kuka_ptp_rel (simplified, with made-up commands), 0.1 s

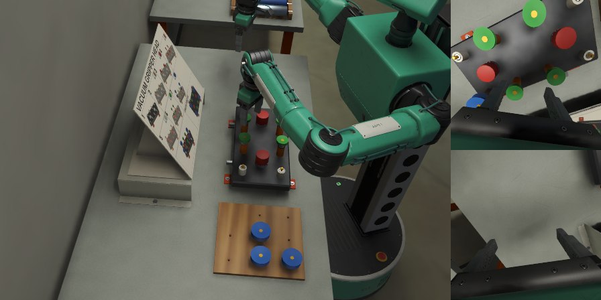R joints 124 83 -108 128 -77 100 -97, 402 -402 170, 0 0 -100, 61 79 0, 110. L joints 100 17 -89 103 99 -91 33, 499 -23 144, 1 0 -100, 81 59 1, 69. Torso joints 578. Base. Camera 945 1016 1151, -23 -65 -72, -96 28 5

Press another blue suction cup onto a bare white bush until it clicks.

R: GRIP(110.0)
L: PTP_REL {A1 -0.14, A2 3.27, A3 -0.23, A4 1.18, A5 -0.24, A6 -0.08, A7 -2.10}
